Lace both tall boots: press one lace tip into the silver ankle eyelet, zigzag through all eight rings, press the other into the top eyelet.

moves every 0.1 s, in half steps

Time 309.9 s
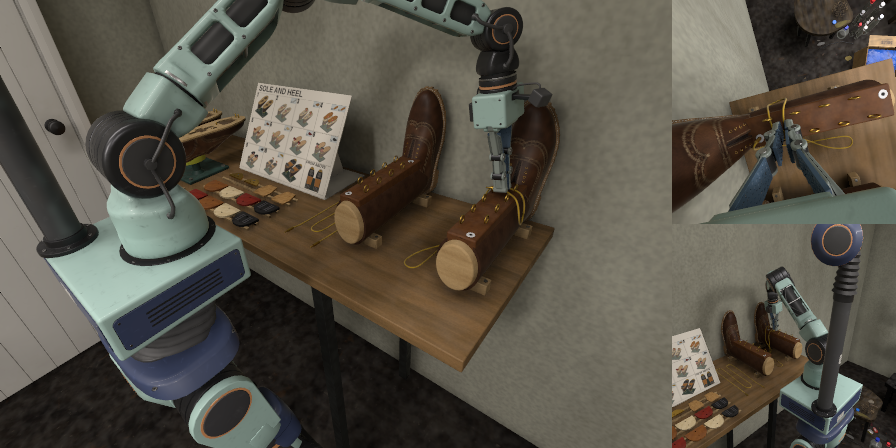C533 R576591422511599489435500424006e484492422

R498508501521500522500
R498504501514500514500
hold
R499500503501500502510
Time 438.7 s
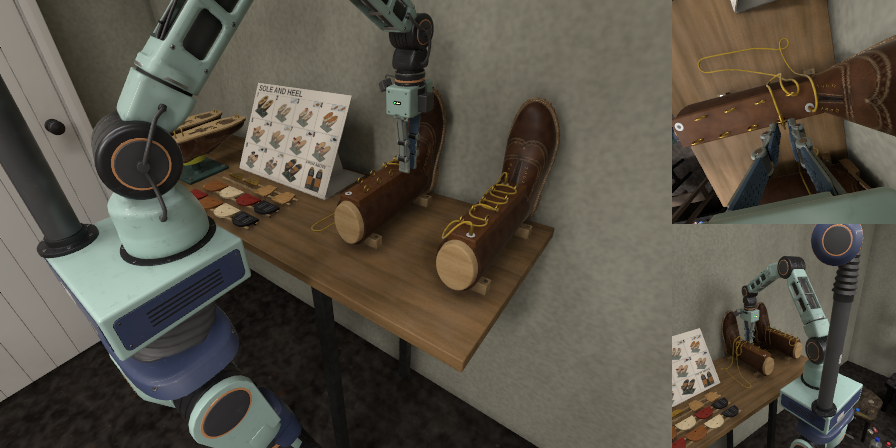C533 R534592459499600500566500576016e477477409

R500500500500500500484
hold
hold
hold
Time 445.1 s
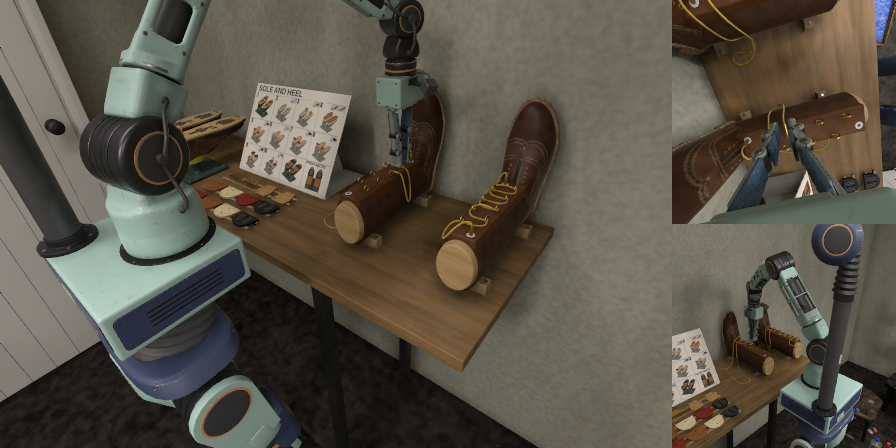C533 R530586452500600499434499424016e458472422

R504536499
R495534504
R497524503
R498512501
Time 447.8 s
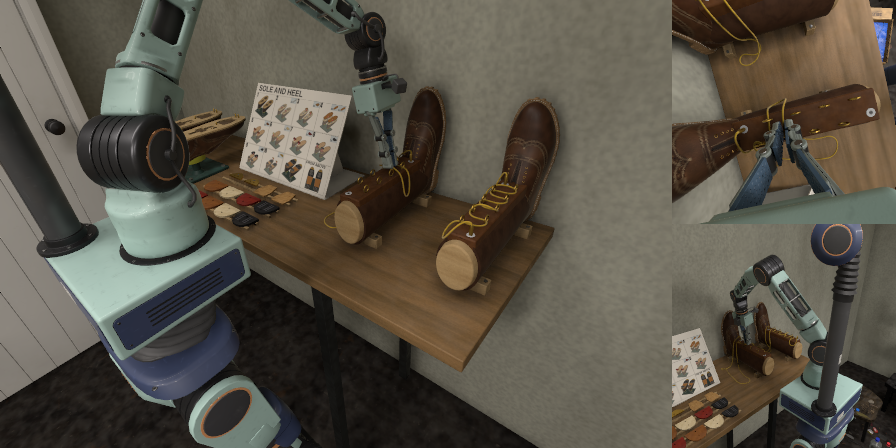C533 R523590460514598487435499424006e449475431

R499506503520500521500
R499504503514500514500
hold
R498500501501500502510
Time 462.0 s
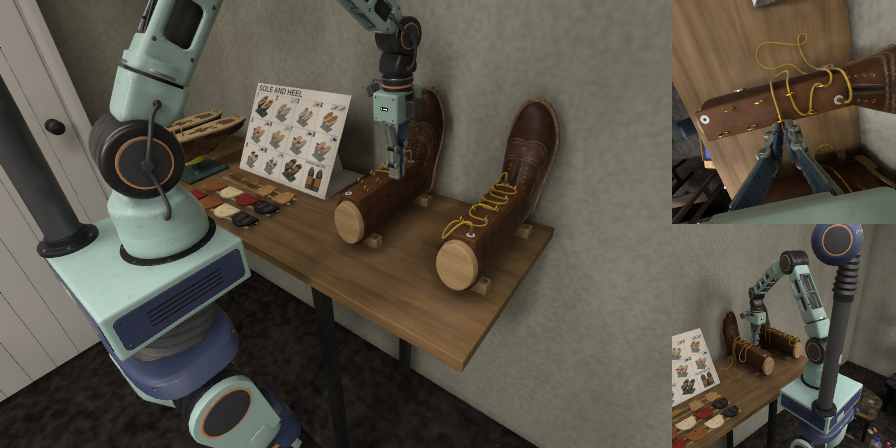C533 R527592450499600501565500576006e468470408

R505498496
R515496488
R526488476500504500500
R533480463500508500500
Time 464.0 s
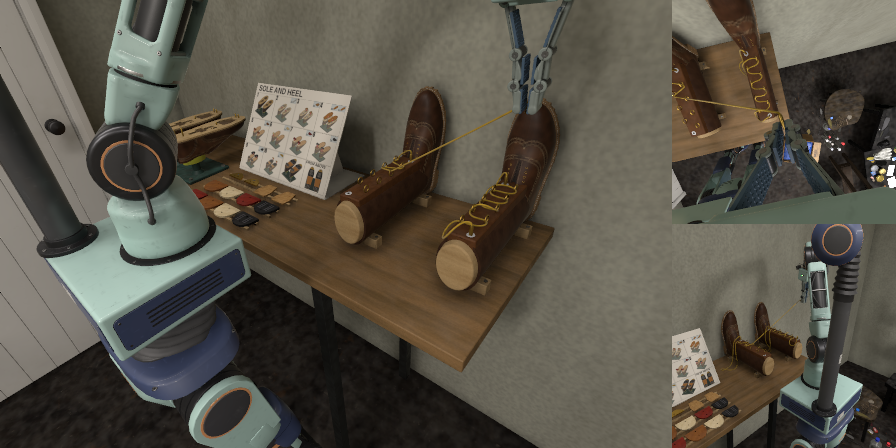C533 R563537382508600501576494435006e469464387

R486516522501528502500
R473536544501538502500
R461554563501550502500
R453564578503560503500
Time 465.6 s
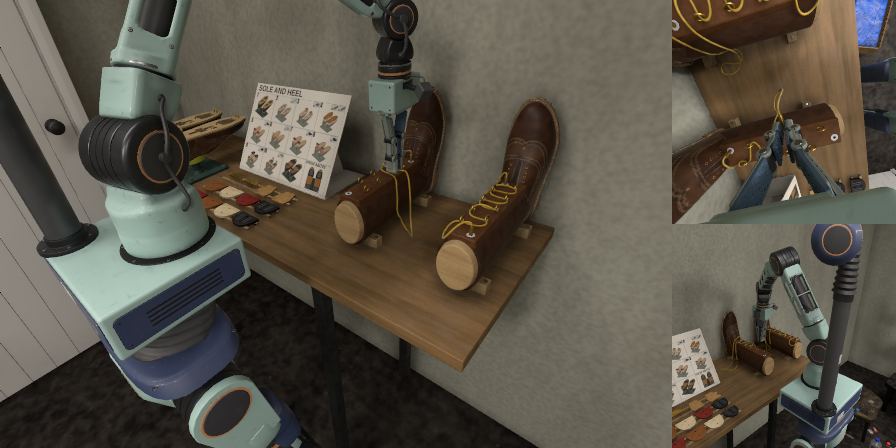C533 R523584442500600500434500425006e452467418

R455510539
R466506529
R481504517
R494502506
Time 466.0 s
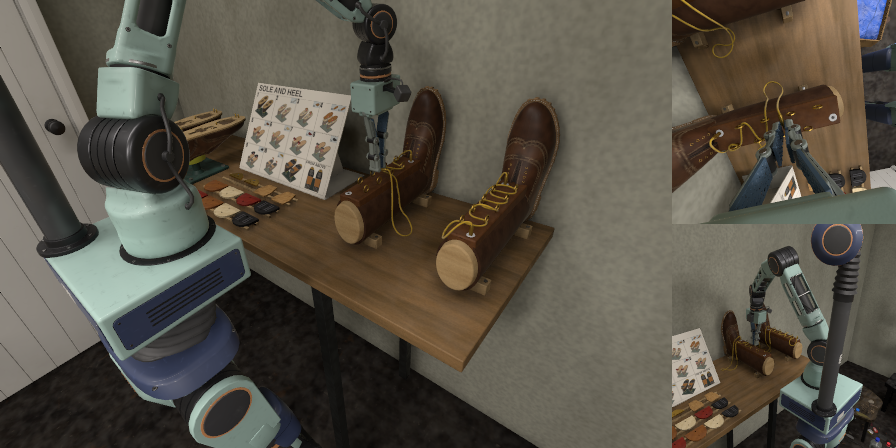C533 R516586448500600500435500424006e448467419

hold
hold
hold
R500500500
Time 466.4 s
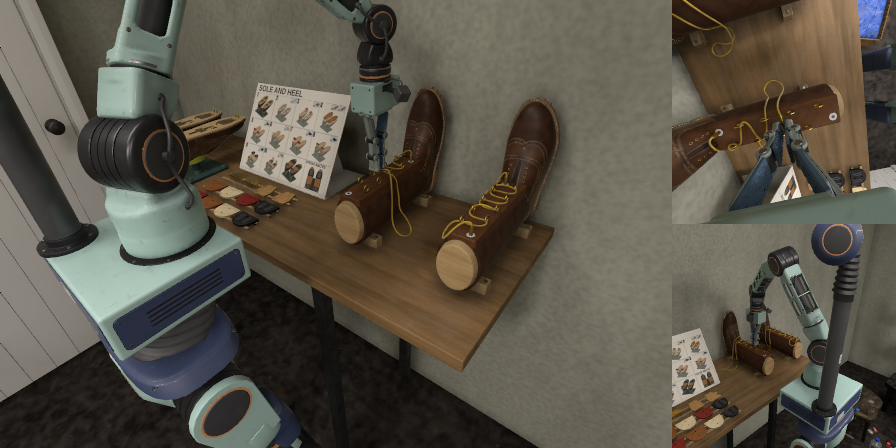C533 R515586449500600501435500424006e448467419

hold
hold
hold
hold
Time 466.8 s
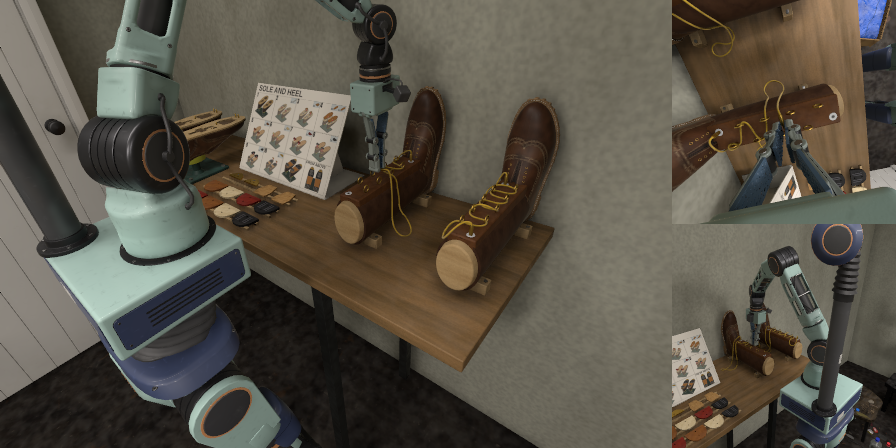C533 R515586449500600501435500424006e448467419

hold
R499510498
R499520498497500499500
R501526497
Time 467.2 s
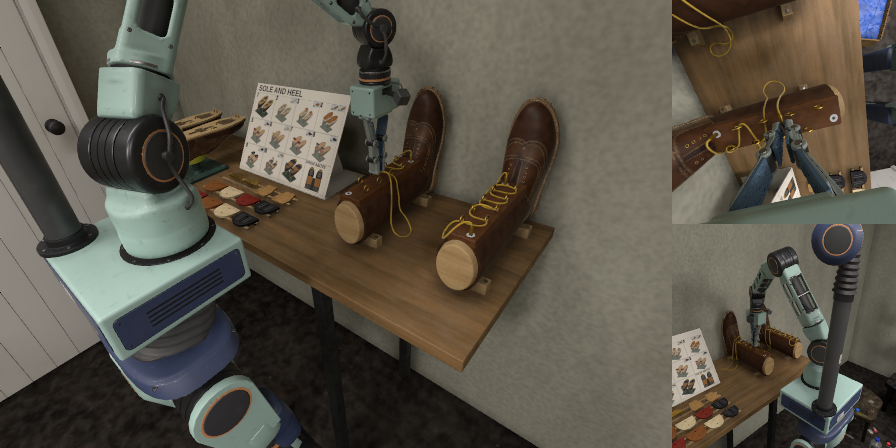C533 R515588448500600500435500424006e449467420

R502524499
R502514499
R500504500502500499510
R499500498502500499507
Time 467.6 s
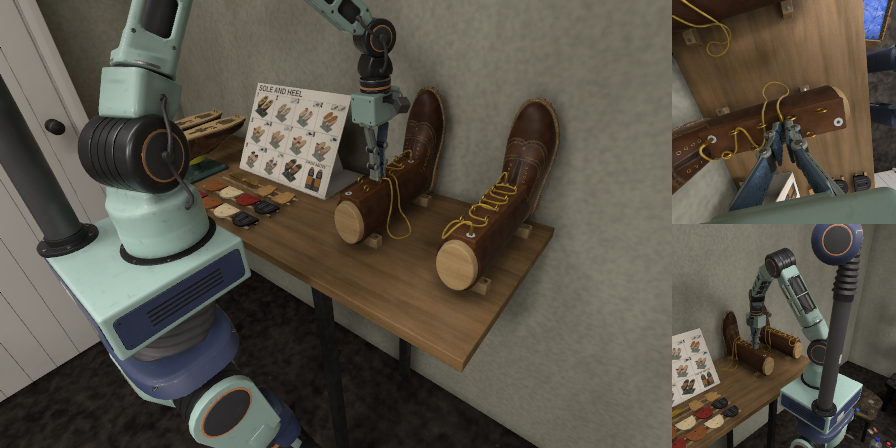C533 R515592448500600500435500424008e450469421

R499500498500500500500
R500500500
R501496502
R499478503
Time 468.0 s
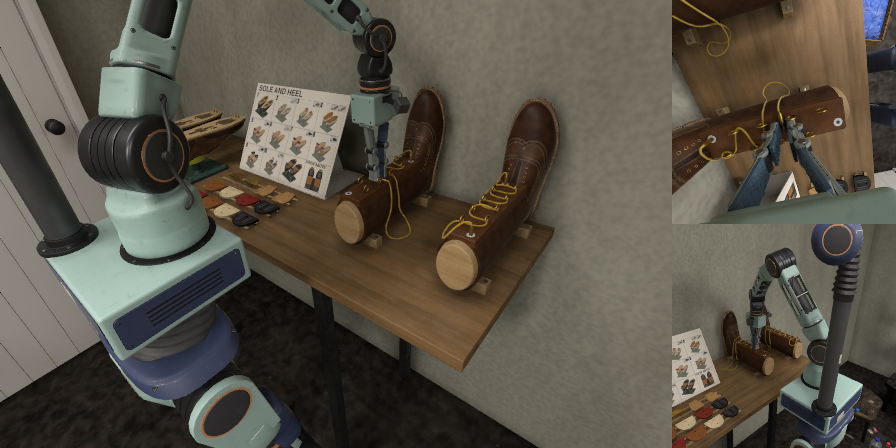C533 R516591448500600500435500424013e450469421

R498460501500500500503
R507462491
R519478483
R531498474
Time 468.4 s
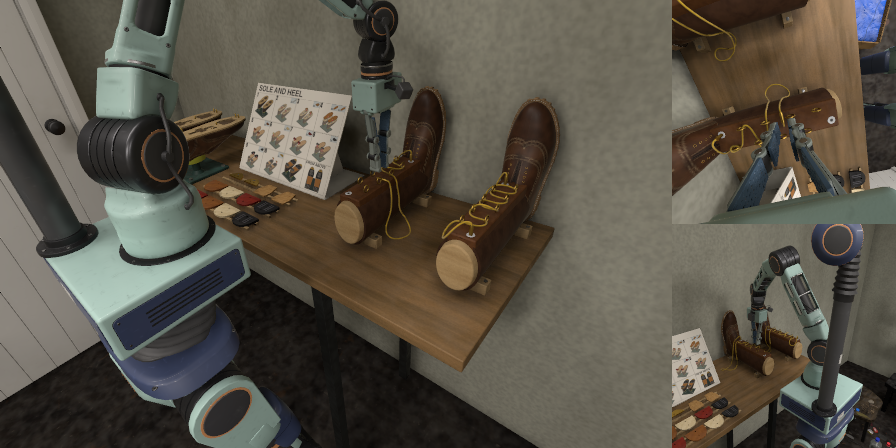C533 R517584447500600500435500424016e448466418

R532512472
R520526484
R504534499
R495532504
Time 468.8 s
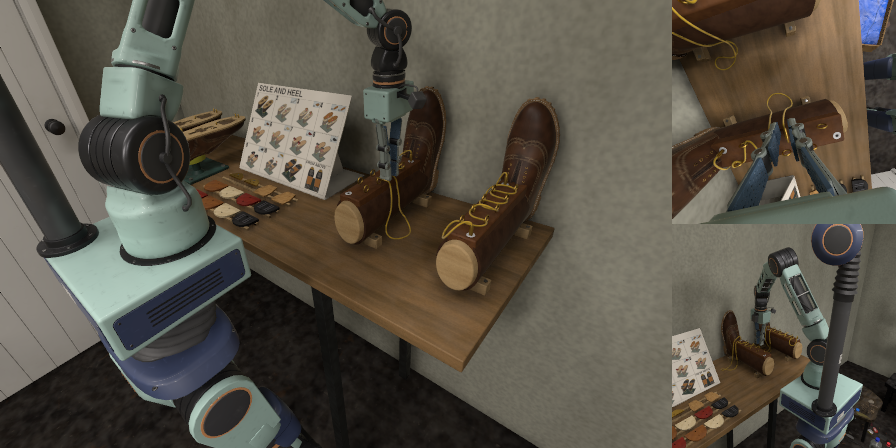C533 R522589443500600500435500424016e453469419

R497524503
R498512501
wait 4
R498502501
R499500503
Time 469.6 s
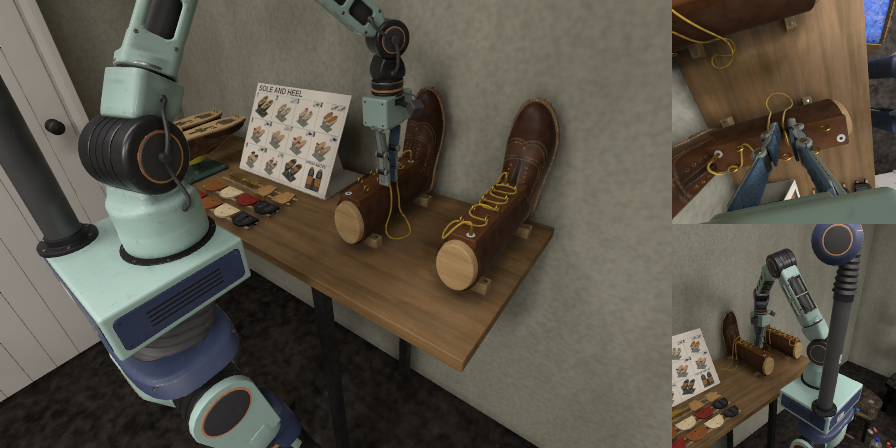C533 R521592443500600500435500424016e453470420

hold
hold
R500500500500500500484
hold
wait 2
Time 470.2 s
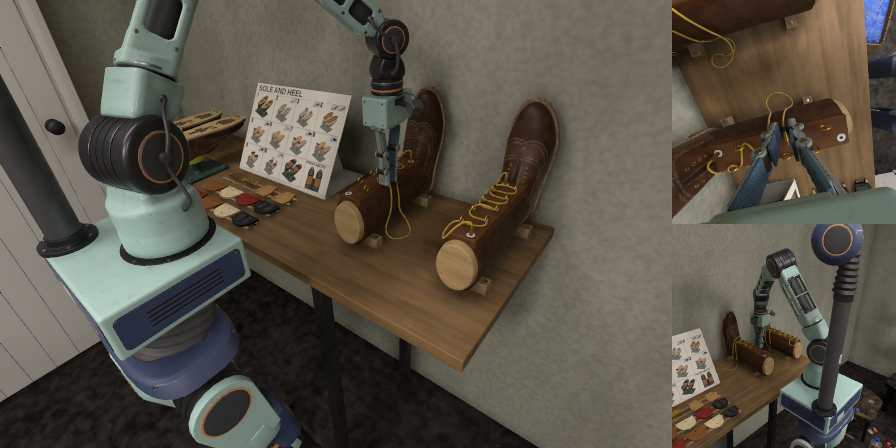C533 R521592444500600500435500424016e453470421

hold
hold
hold
hold
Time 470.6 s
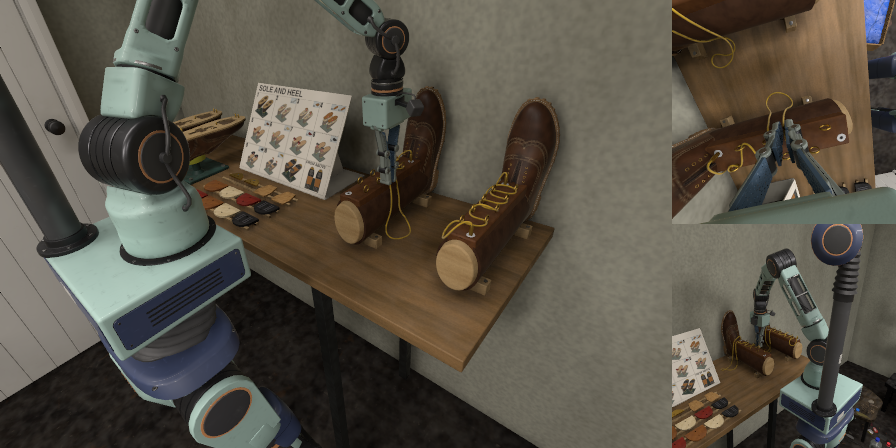C533 R521592444500600500435500424006e453470420

R498498501499500498500
R499494504493500492500
R500488506486500486500
R501484508482500479500
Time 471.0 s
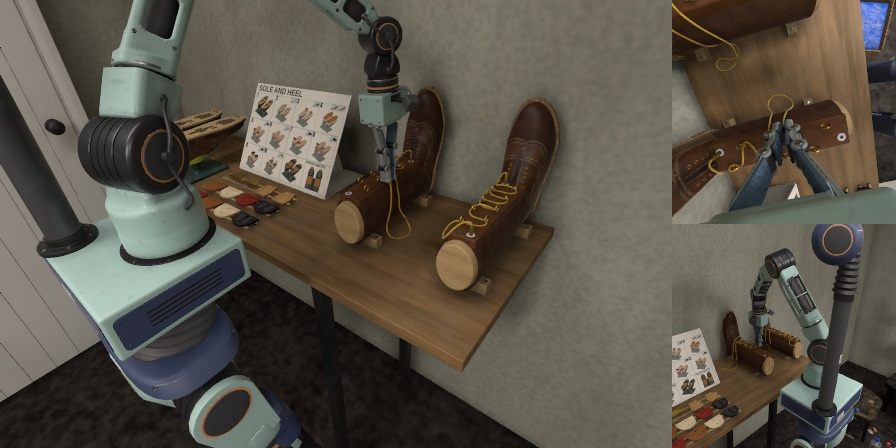C533 R521591444506600495435500424006e450469422

R500482511479502478500
R494486513483502483500
R489494517492500488500
R486502515496500495500
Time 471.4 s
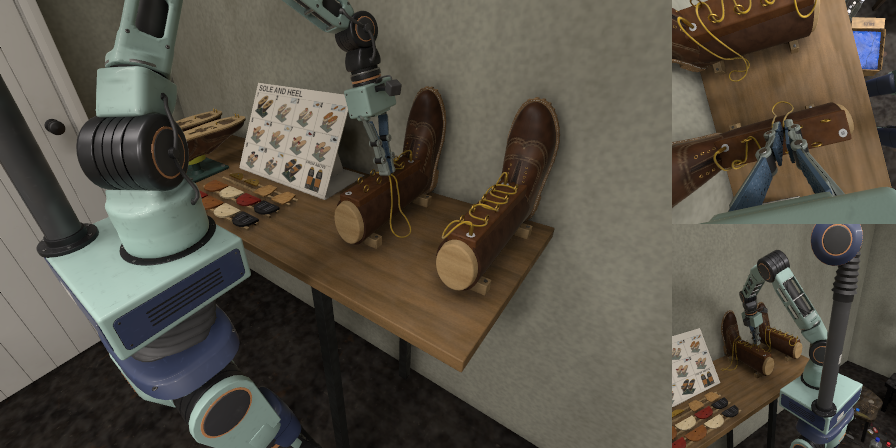C533 R520588447519597483434500425006e440470428

R484506514
R483508517
R484508514503500503500
R489508510511500513500
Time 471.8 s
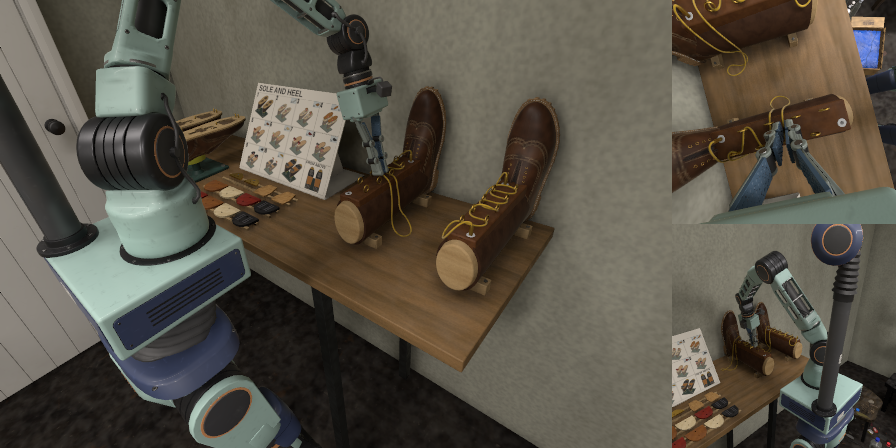C533 R516589450519597483434500425006e438471429

R495508504518500521500
R499506503521500522500
R499506503517500519500
R499502503510498511500
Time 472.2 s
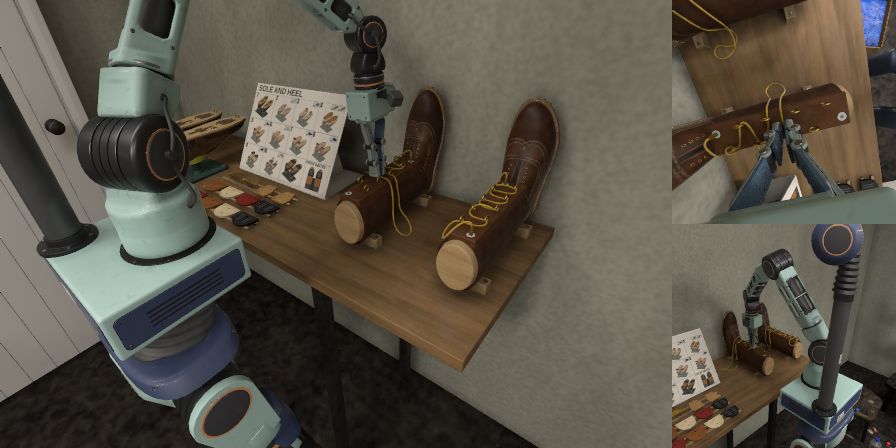C533 R515591451504600496434500425006e447469424

R498502501503500503510
R498500501500500500507
hold
hold
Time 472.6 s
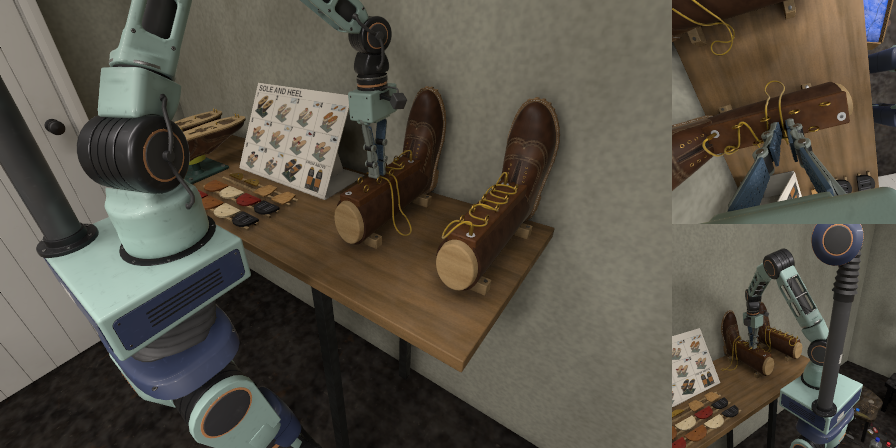C533 R515591451502600498435500424012e448469423

R498498501
R502482499503500501500
R502466499506500504503
R494468506
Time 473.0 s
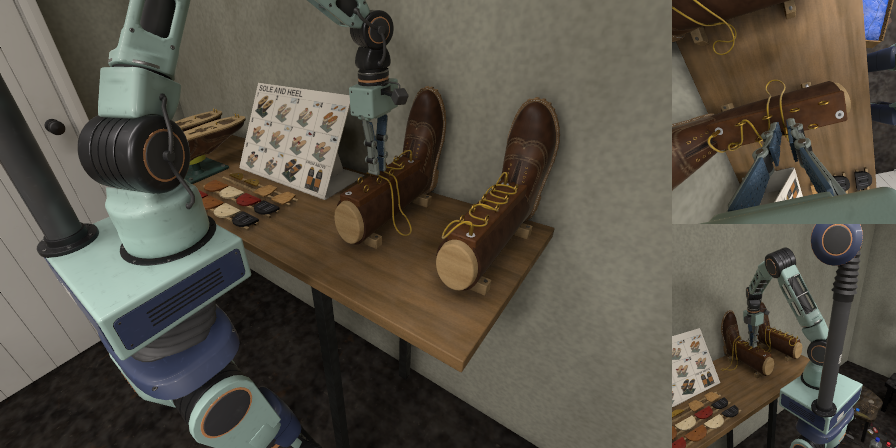C533 R515587451501600500435500424015e448468420

R480480516
R471496527
R469510526
R482522515
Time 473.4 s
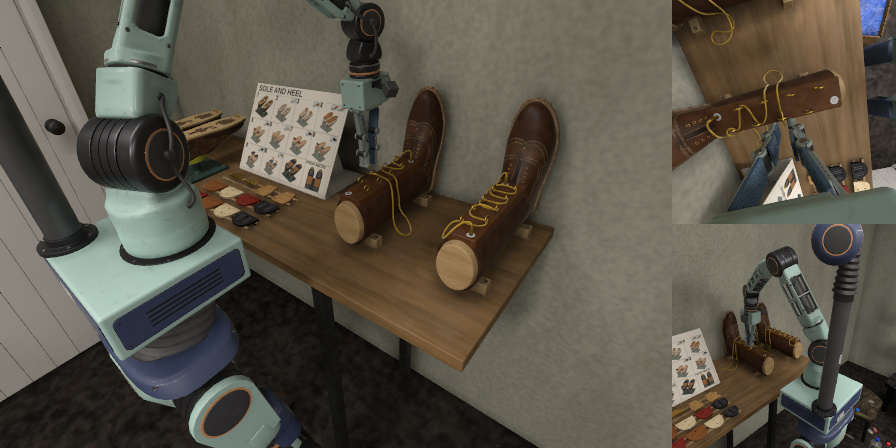C533 R510586456500600500435500424016e445467420

R497528503
R504528499
R503522497
R501512497
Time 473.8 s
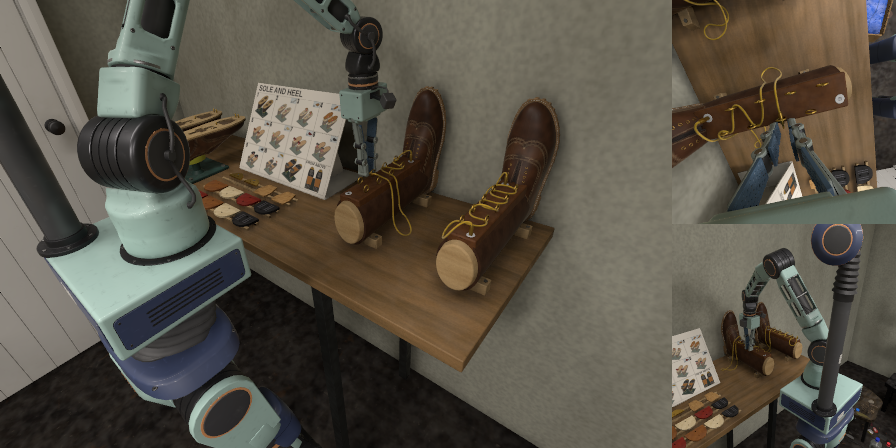C533 R510591456500600500435500424016e447469423

hold
hold
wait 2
R500500500500500500484
hold
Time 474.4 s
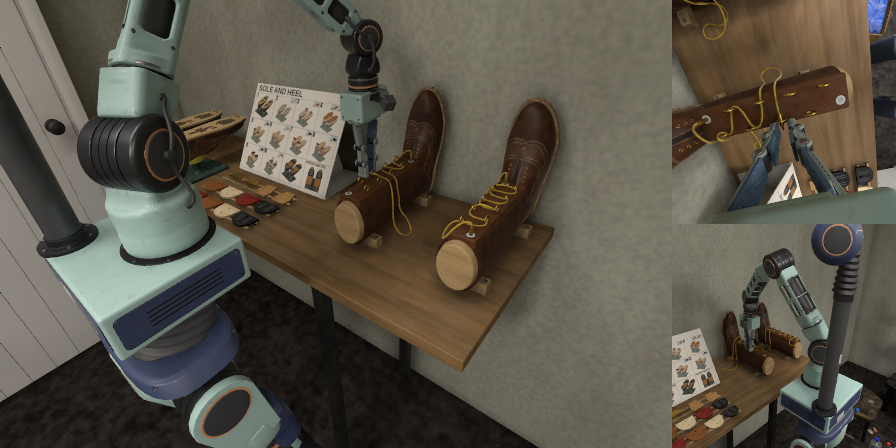C533 R510592456500600500435500424015e447469423

hold
hold
hold
hold
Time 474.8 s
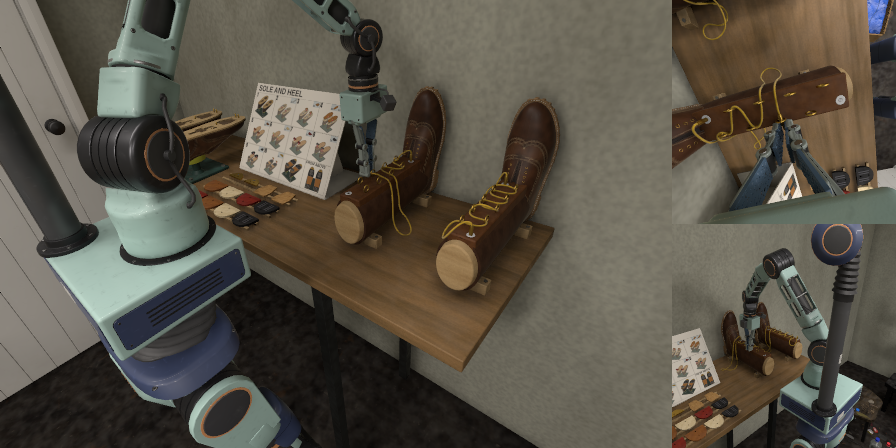C533 R510592456500600500435500424006e447469423

R496498506
R488494513
R474488522500498500500
R461482529500492500500
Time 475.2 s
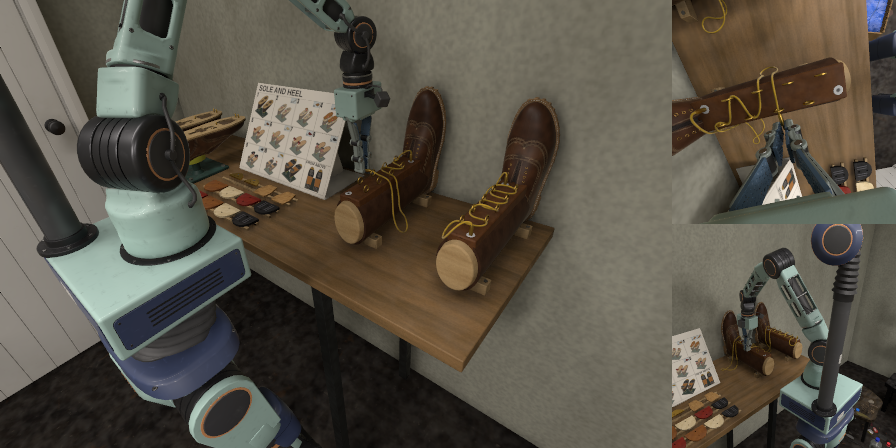C533 R507591458500600500435500424005e445468423

R447468531499476503500
R433450532497456503500
R423434536498438505500
R415426536498428505500
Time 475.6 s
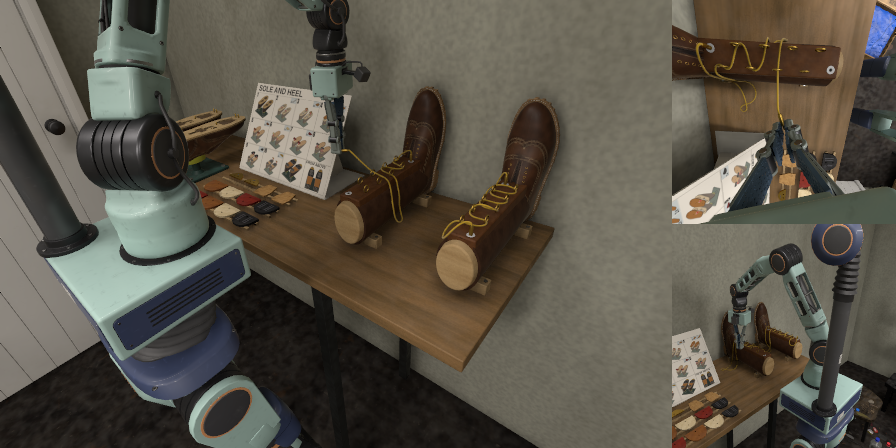C533 R491578467499600498468498405005e438463417

R413424537498424505500
R413424537498424505500
R413426537498426505500
R413426537496426506500
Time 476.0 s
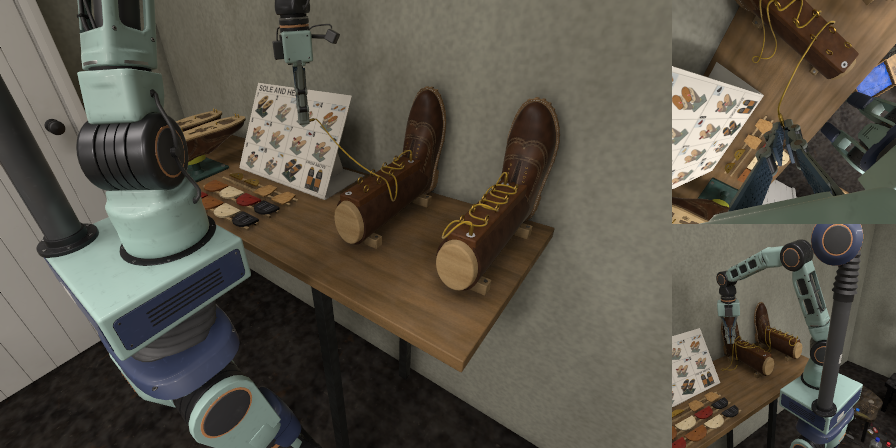C533 R472561475497600495525496403005e432458408

R415426536498426505500
R419428535498428505500
R432440528497440503500
R449456522499454503500
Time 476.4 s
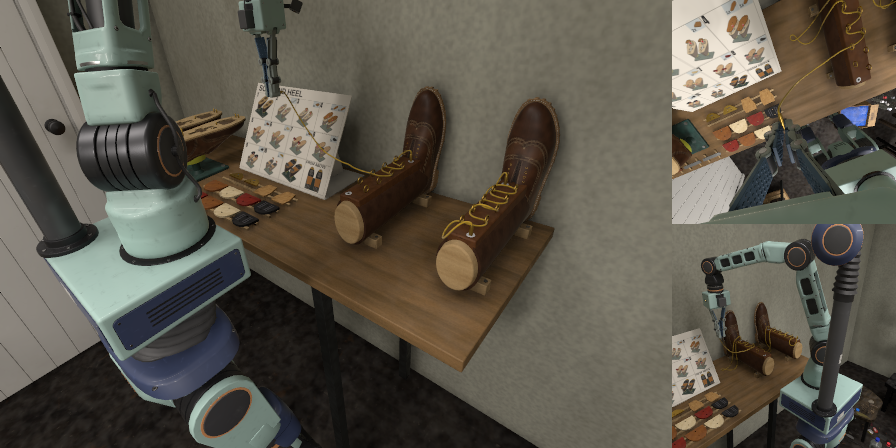C533 R455547482498600492568495427005e429457405

R472478512499466503500
R497498499499472503500
R521518486501466502500
R544538474503456503500
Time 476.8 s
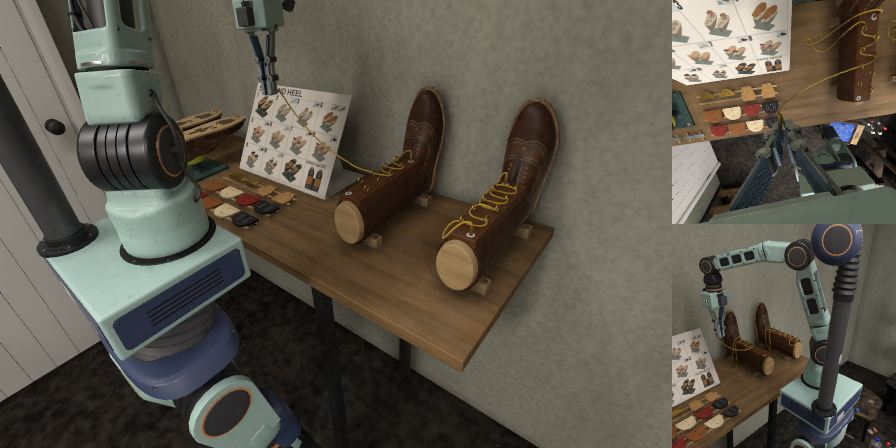C533 R456548481499600491585497448005e429457405

R563552463505442502500
R577564454504426501500
R582570450504418501500
R584572449504416501500e519502500
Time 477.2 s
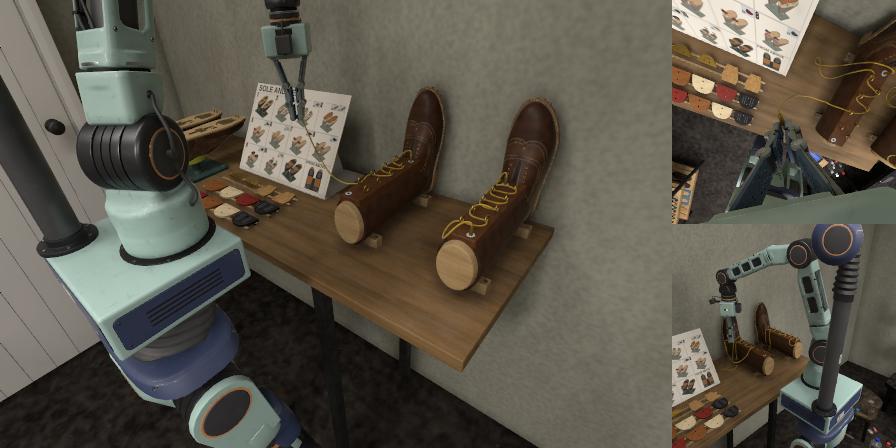C533 R473562471500600495600500501005e434457403

R586572450504416501500
R586572448504414501500
R584568449504418501500
R580562450504422499500
